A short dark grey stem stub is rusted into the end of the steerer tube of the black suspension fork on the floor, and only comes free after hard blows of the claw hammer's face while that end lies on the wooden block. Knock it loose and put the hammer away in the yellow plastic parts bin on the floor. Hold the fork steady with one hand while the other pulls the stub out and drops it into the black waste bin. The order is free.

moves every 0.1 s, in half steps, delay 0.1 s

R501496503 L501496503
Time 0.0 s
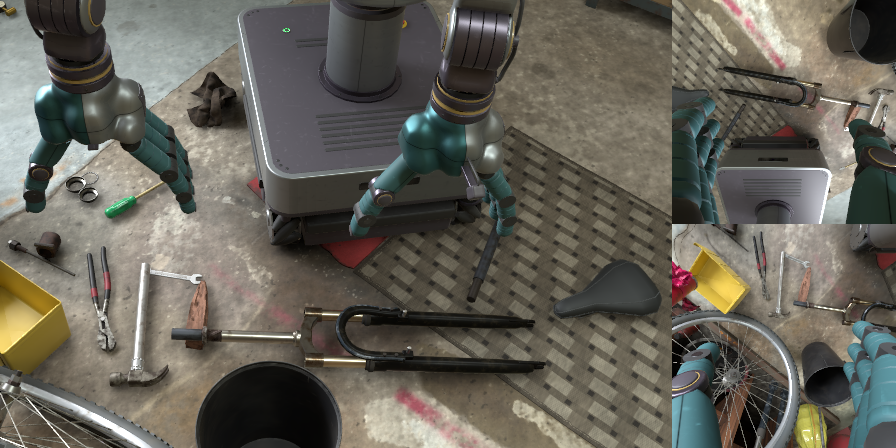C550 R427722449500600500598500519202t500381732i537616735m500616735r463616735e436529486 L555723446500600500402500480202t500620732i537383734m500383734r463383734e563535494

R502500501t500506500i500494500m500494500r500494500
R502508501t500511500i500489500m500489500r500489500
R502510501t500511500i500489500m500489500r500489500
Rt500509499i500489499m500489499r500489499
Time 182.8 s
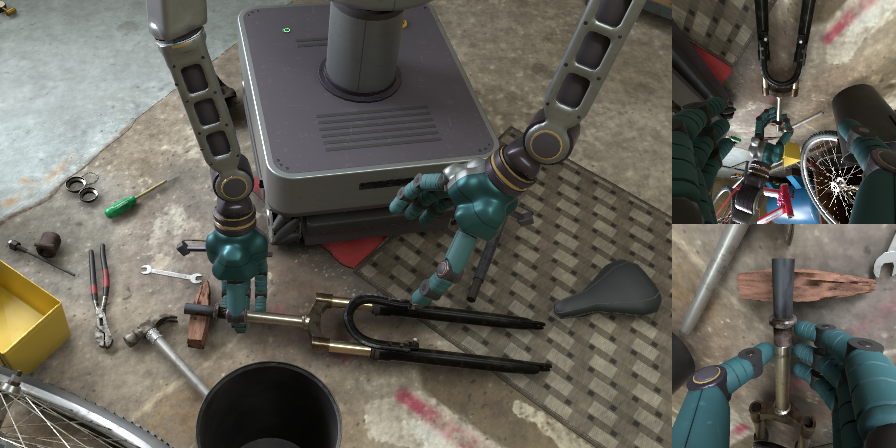C550 R473839470505597475502525597030t500470732i537528734m500527734r463527734e448650522 L559770465452588500501500400176t500603732i537399735m500399734r463399735e615587497

Rt500505500i500496500m500495500r500495500
hold
Rt500501500i500496500r500495500
R501498503i500495500m500495500r500495500
Rm500495500r500495500
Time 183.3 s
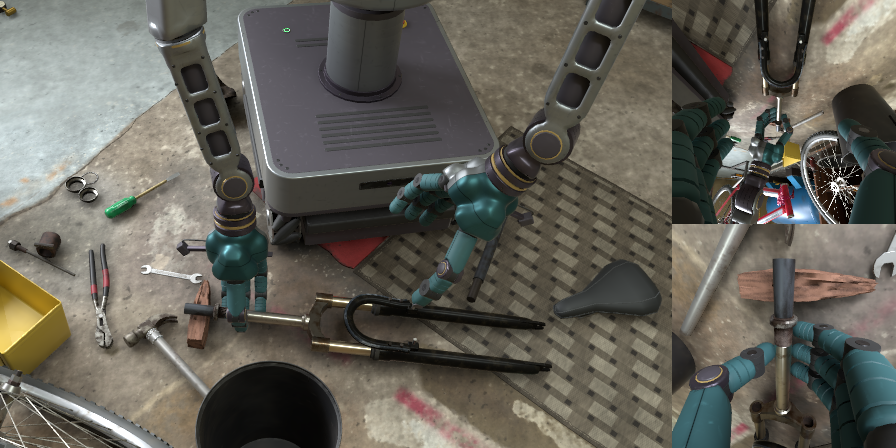C550 R473839470505597475502525597023t500472732i537524734m500523734r463523735e447650522 L559770465452588500501500400176t500603732i537399735m500399734r463399735e615587497

Ri500496500m500495500r500495500
Ri500495500m500499500r500501500
hold
Ri500495500
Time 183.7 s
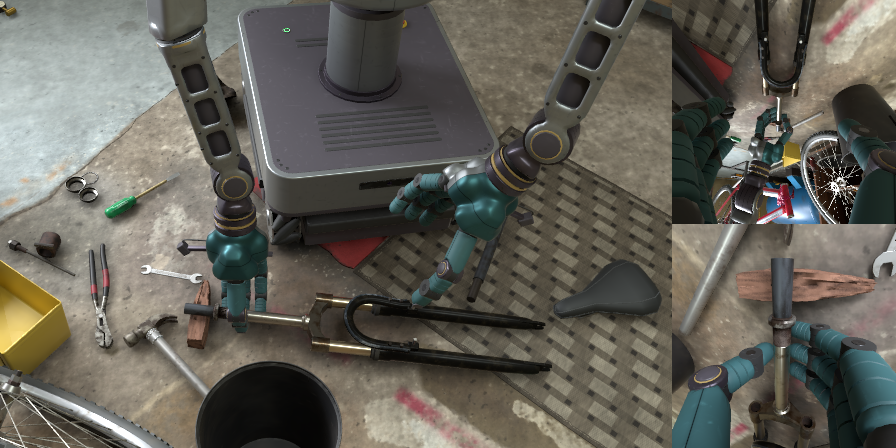C550 R474839470505597475502525597021t500470732i537519734m500520735r463520735e448650522 L559770465452588500501500400176t500603732i537399735m500399734r463399735e615587497

Rt500505498i500499499m500497499r500497499
Rt500512496i500496498m500493498r500493498
Rt500519493i500492496m500489496r500489496
Rt500520492i500491496m500489496r500489496
hold
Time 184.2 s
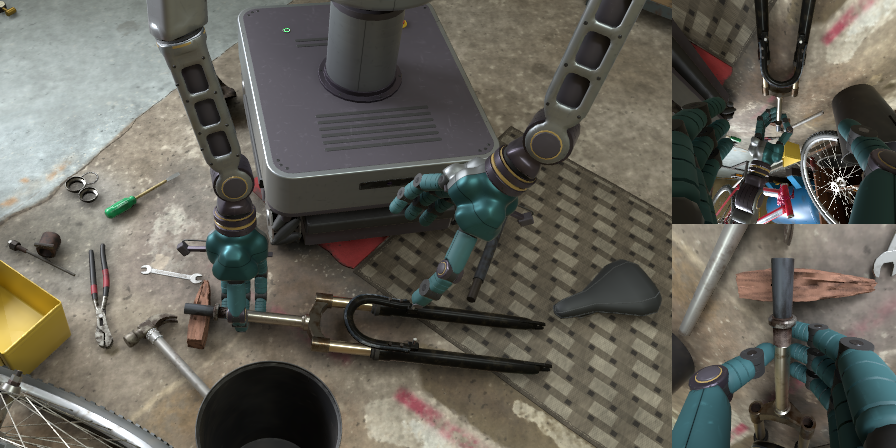C550 R474839470505597475502525597018t500473732i537517734m500519734r463519734e448650522 L559770465452588500501500400176t500603732i537399735m500399734r463399735e615587497

hold
R500490500t500518493e508494486
R502486501499500502500e504490484 L501498503
R502480501500500504500e498486484 L500498504
R502470501e488480482 L500498504500502500500
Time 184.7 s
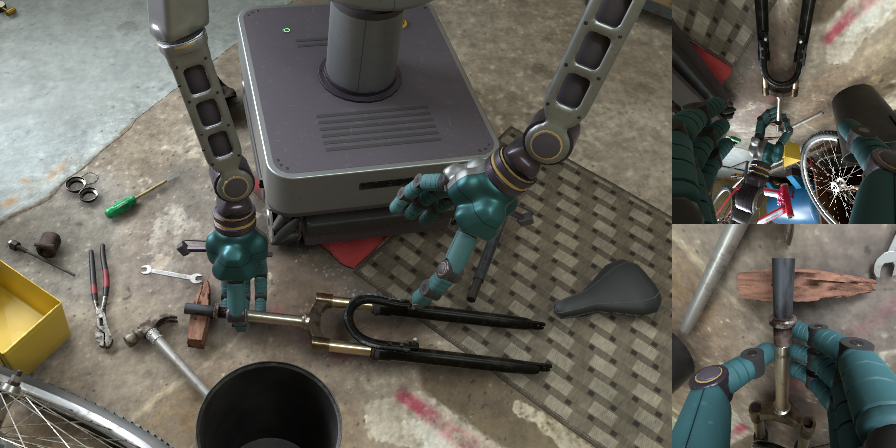C550 R474839470505597475502525597018t500473731i537517734m500519735r463519734e448649520 L559770465452588500501500400176t500603732i537399735m500399734r463399735e615587497

R502462496500500506500e483472478 L498496504
R503454497500500506500e481468473 L498498504
R504440500500500506500e480460464
R506432500501500509500e482454460 L500498504500502500500
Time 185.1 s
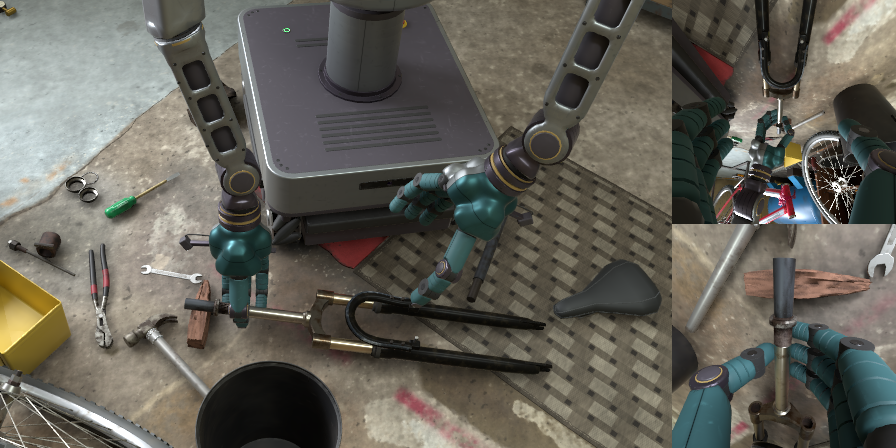C550 R474834470501597475501525597018t500473731i537518734m500519735r463520734e445645517 L559770465452588500500500400176t500603732i537399735m500399734r463399735e615587497

R509426499500500511500e487452453
R512422498502500512500e493450449 L500498504
R514412497502500512500e497444445 L498498504
R519406497501500513500e505440441 L498496504498502499500
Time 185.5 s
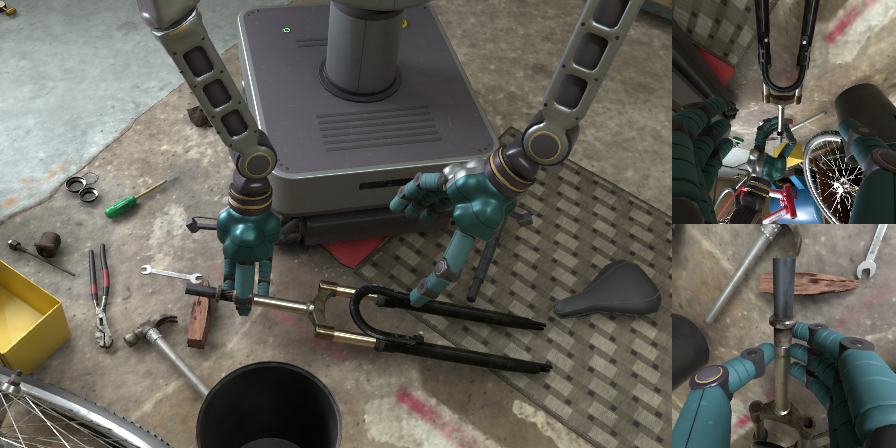C550 R476822471495597475499525597018t500473731i537518734m500519735r463520734e441635510 L559771466452588501499500400176t500603732i537399735m500399734r463399735e615588497

R520404498500500515500e513444443 L500498504
R523402496500502515500e521444444
R528400496502502516500 L500498504
R529400497502500516500
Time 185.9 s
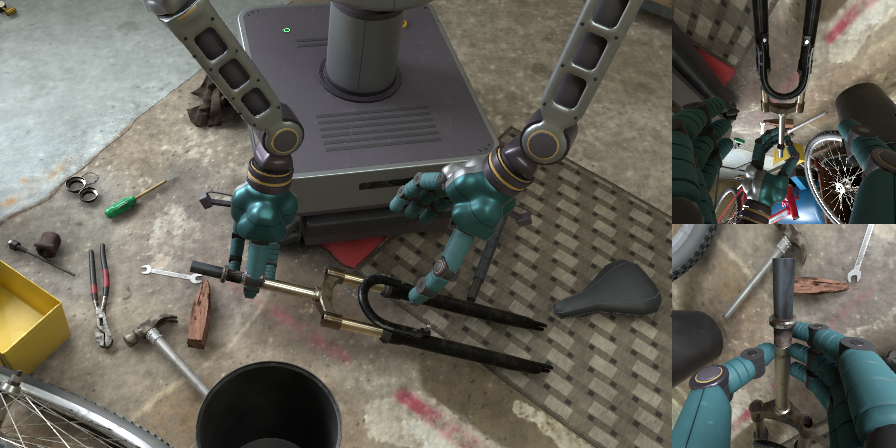C550 R480805470485596475497525597018t500473731i537517734m500519735r463520734e441623499 L558771466453588501498500400176t500603732i537399735m500399734r463399735e615588497

R532404496501500518500 L500498504500502500500
R532408496499502517500
R534414497500502515500
R534420497500500515500 L498498504
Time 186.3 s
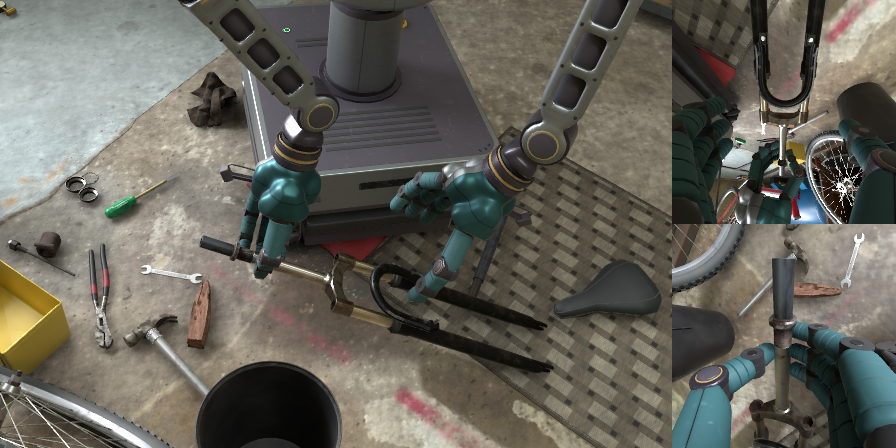C550 R485787470475594476494524597018t500473731i537517734m500519735r463520735e448611490 L558771467453588501497500400176t500603732i537399735m500399734r463399735e614588497

R529430497501500513500
R527440498500502511500
R522450500501502509500 L501496503
R518458499499500508500 L500496504500502500500
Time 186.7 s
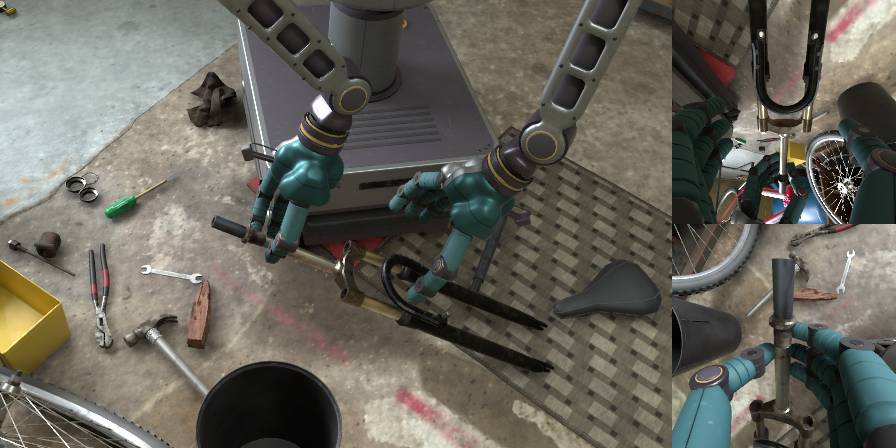C550 R491775470467592477493522597018t500473731i537517734m500519735r463520735e454605484 L558771467453588501497500400176t500603732i537399735m500399734r463399735e614588497

R514468497
R509476499498500504500
R504482500 L499498502
hold
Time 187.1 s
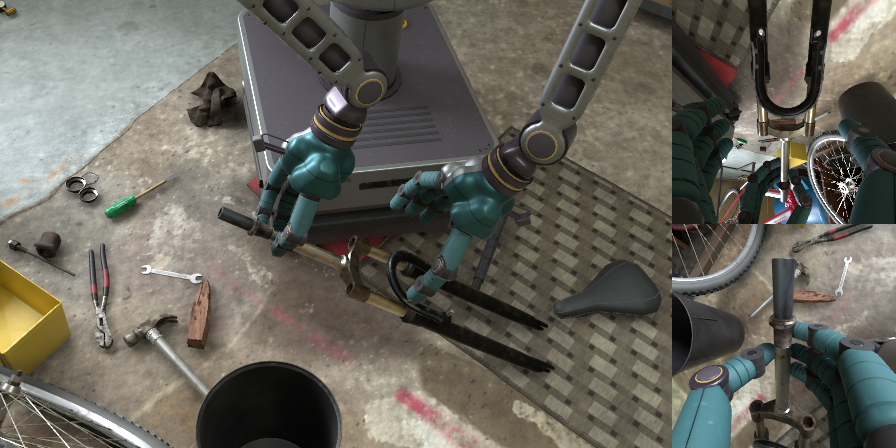C550 R494770470464590477492522597018t500473731i537517734m500519735r463520734e458602482 L558771467453588502496500400176t500603732i537399735m500399734r463399735e614588497

R502488501
hold
Rm500488496r500488496
hold
hold
R502490501 L502494501
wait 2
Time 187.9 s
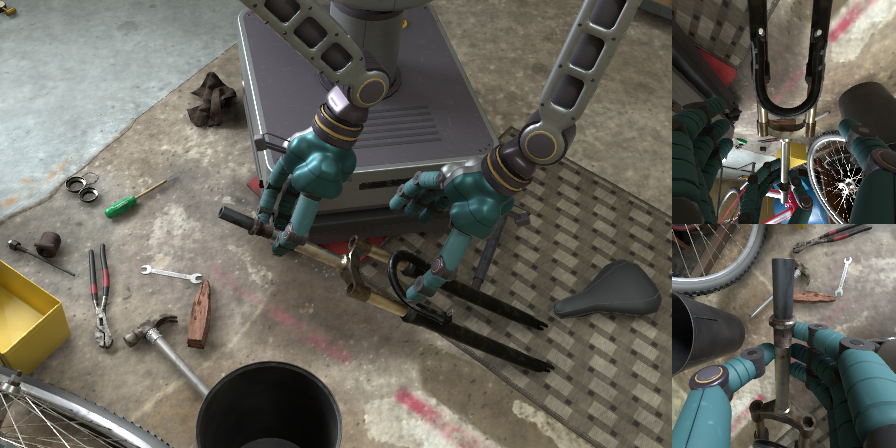C550 R494769469464590477491522597018t500473731i537517734m500519735r463520735e458602482 L558771467453588502496500400176t500603732i537399735m500399734r463399735e614588497

R501490503
hold
hold
L485508500t500499500m500501500
L468522498t500496501i500502501m500502501r500502501
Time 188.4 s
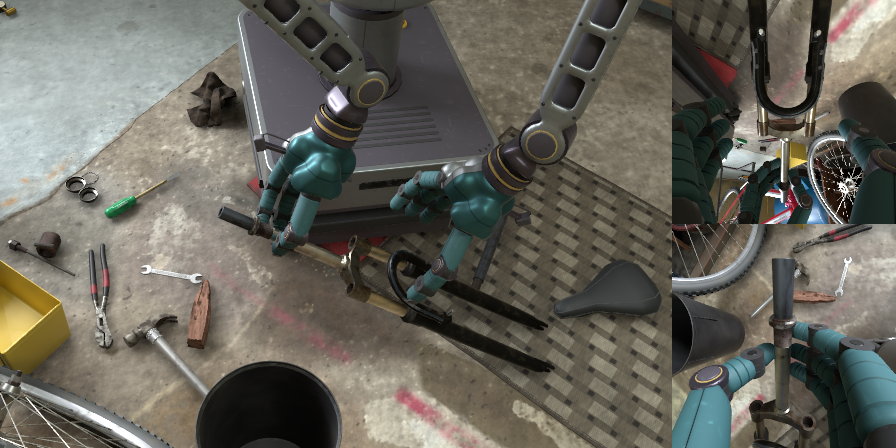C550 R494769469464590477491522597018t500473731i537517734m500519735r463520735e458602482 L558771467453588502496500400176t500603732i537399735m500399734r463399735e614588497

R502490501 L451538497t500498500i500502500m500502500r500502500
L448548496t500498500
L447554498t500494501i500503500m500503500r500503500
L452558500t500489502i500505501m500506501r500505501
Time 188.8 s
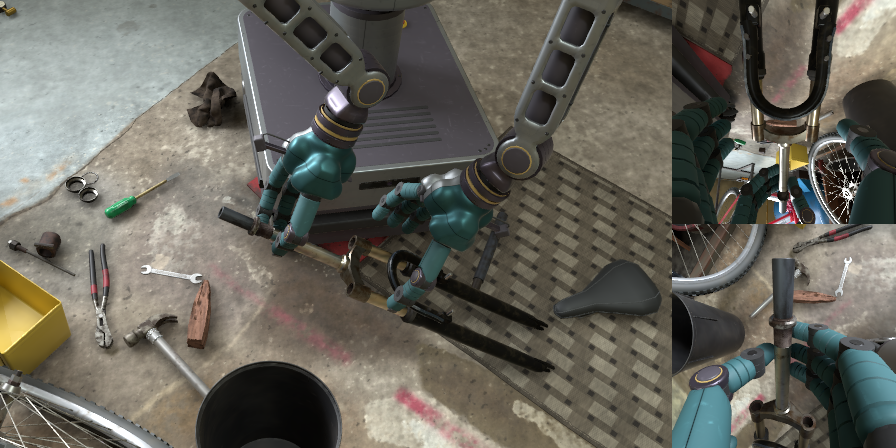C550 R494770469464590477491522597018t500473731i537517734m500519735r463520735e458602482 L549780467452588503496501400171t500600732i537401735m500402735r463401735e606596497

L463554500t500501500i500501500m500501500r500501500
L471548501t500499500i500502500m500502500r500502500
L478538500t500506498i500498499m500497499r500498499
L483530499
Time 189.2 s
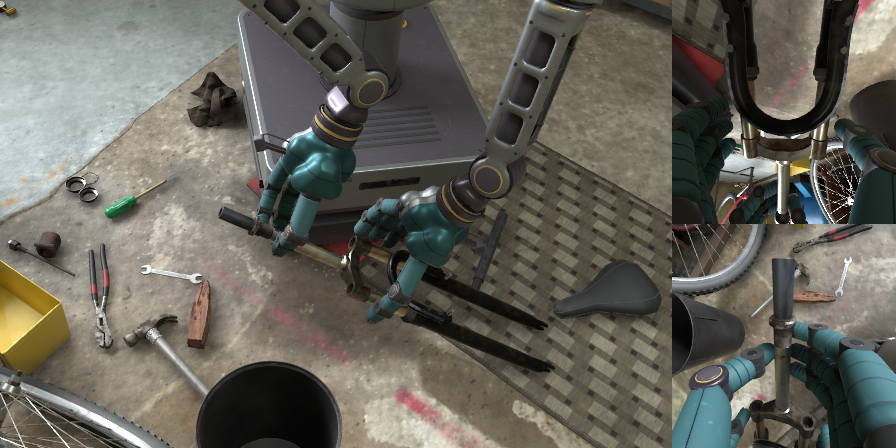C550 R494770469464590477491522597018t500473731i537517734m500519735r463520735e458602482 L541791467452588504496502400164t500597733i537404735m500405735r463404735e596609501

L491516501
Lm500499500
hold
Rt500517494m500488495r500488495 Lt500496500i500503500m500503500r500503500
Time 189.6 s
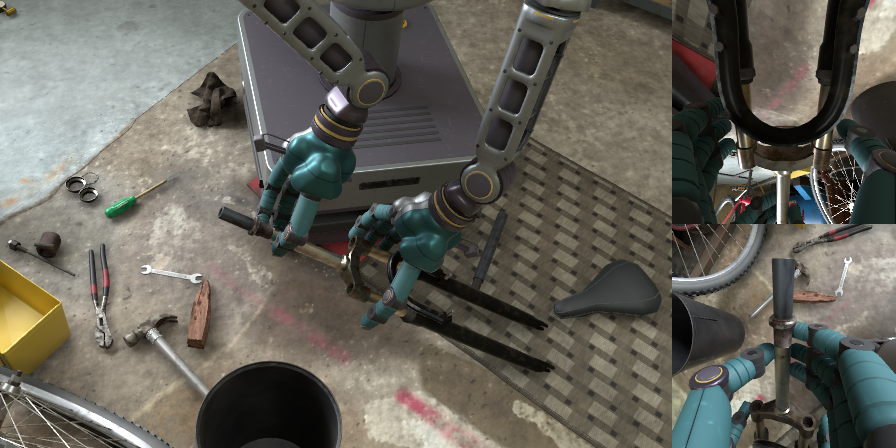C550 R494770469464590477491522597018t500473731i537517734m500519735r463520735e458602482 L540795467453588502496501400169t500600732i537402734m500402734r463403734e594614503

Lt500494500i500505500m500505500r500505500
L500496500t500495500i500505500m500505500r500505500
Li500506500m500506500r500506500
Lt500498500i500506500m500506500r500506500
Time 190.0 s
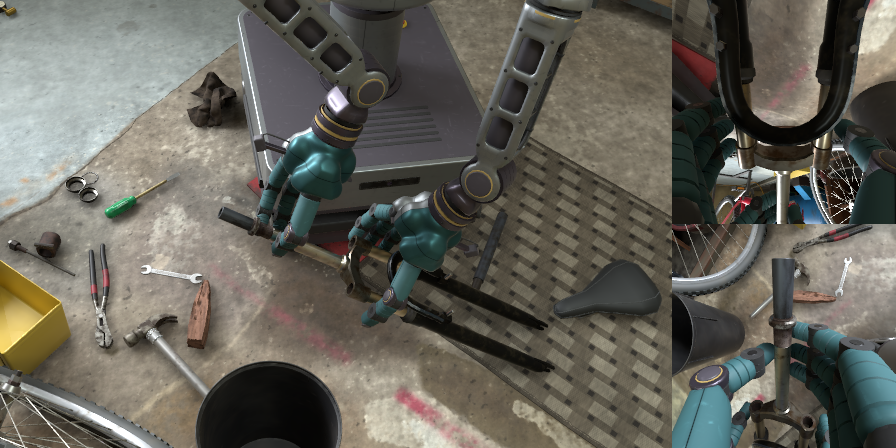C550 R494770469464590477491522597018t500473732i537517734m500519735r463519734e458602482 L539795467453588502496500400160t500595732i537407734m500407734r463407734e594614503

Li500506500m500506500r500506500
Lt500498500i500506500m500506500r500506500
Lt500497500i500506500m500506500r500506500
Lt500496500i500506500m500506500r500506500
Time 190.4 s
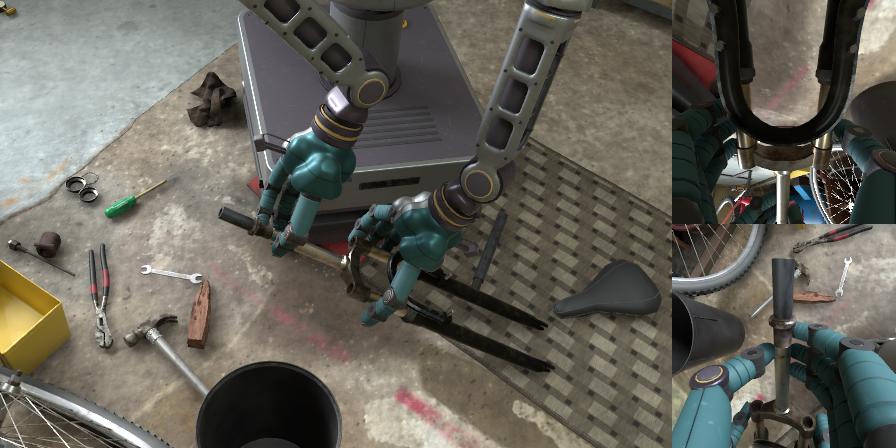C550 R494770469464590477491522597018t500473732i537517734m500519735r463519734e458602482 L539795467453588502496500400151t500593732i537414734m500414734r463414734e594614503

Lt500495500i500506500m500506500r500506500
Lt500495500i500506500m500506500r500506500
Lt500495500i500506500m500506500r500506500
Lt500495500i500506500m500506500r500506500
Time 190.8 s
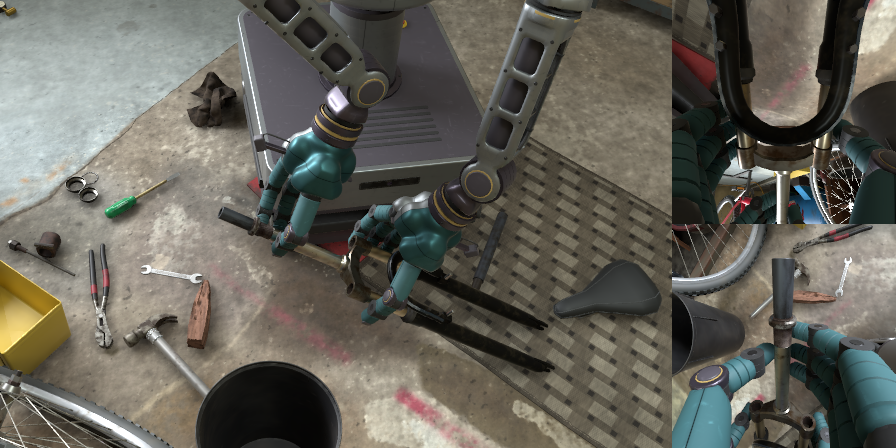C550 R494770469464590477491522597018t500473732i537517734m500519735r463519734e458602482 L539795467453588502496500400140t500589732i537421734m500421734r463421734e594614503

Lt500495500i500506500m500506500r500501500
Lt500494500i500506500m500506500
Lt500494500i500506500m500506500
Lt500494500i500506500m500501500
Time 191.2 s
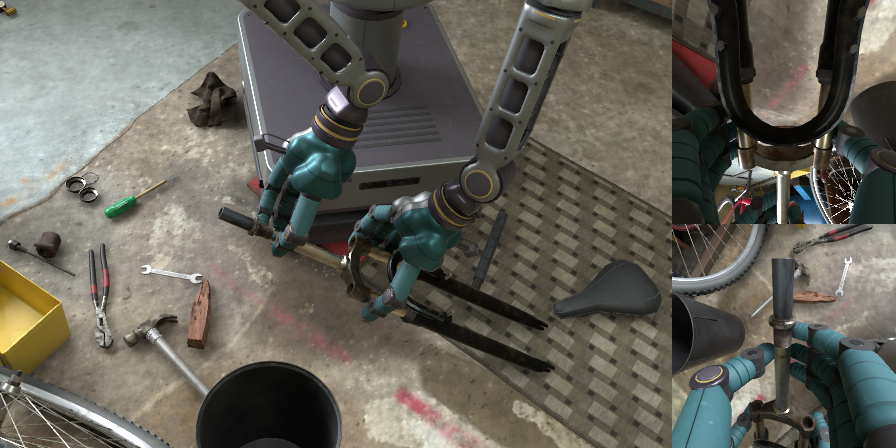C550 R494770469464590476491522597018t500473732i537517734m500519735r463519734e458602482 L539795467453588502496500400128t500583732i537427734m500427734r463422734e594614503

Li500502500m500502500r500504500
Lt500488500i500506500m500506500r500508500
Lt500480500i500510500m500511500r500512500
Lt500479500i500511500m500512500r500512500
Lt500477500i500514500m500514500r500514500
hold
Li500513500
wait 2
R500498500t500509497i500496499m500494498r500494498
Rt500501500i500499500m500499500r500499500
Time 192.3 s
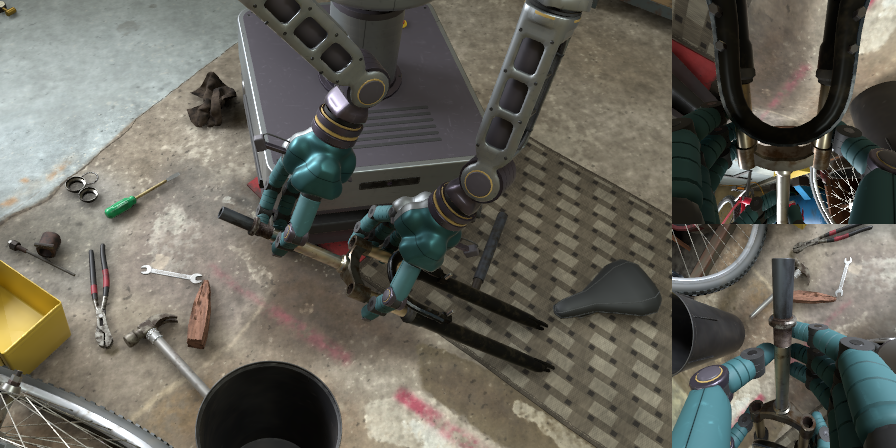C550 R494770469464590477491522597018t500473732i537517734m500519735r463519734e458602482 L539795467453588502496500400123t500581731i537430734m500429734r463424734e594614503

Rt500499500i500501500m500501500r500501500
Rt500498500i500501500m500501500r500501500
Rt500498499i500502499m500502499r500502499
Rt500497499i500502499m500502499r500502499
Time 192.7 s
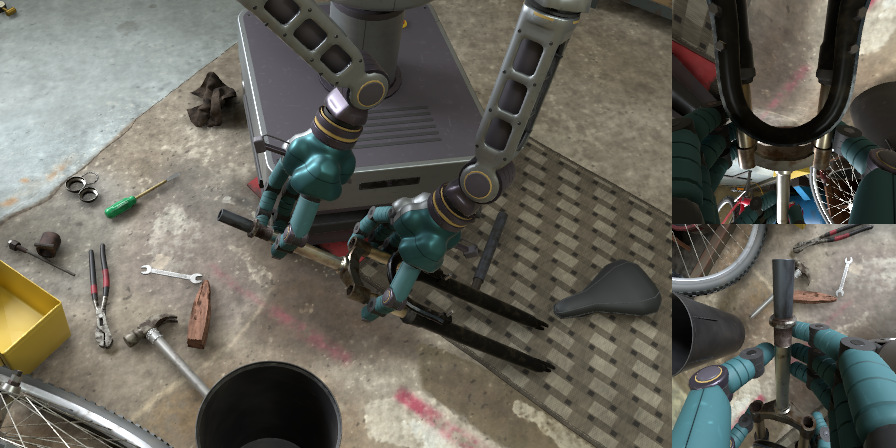C550 R494770469464590476492522597022t500471732i537520735m500522736r463522735e459603482 L539796467453588502497500400123t500581731i537430734m500430734r463425734e594614503

Rt500492500i500510499m500510499r500511500
Rt500487500i500512499m500518499r500516500
Rt500490500i500518499m500515499r500513500
R501496503t500495500i500511500m500508500
